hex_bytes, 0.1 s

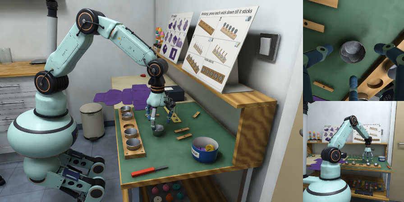R 23 436 819, -1 100 0, -98 -1 -21, 87, tips 0 -51 146, 44 26 147, -45 26 146. Base. Camera 503, 0 38 93, 100 1 0

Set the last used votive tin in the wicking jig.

80A7F28678008008006F68008558027C07DD8018437DB804800800800
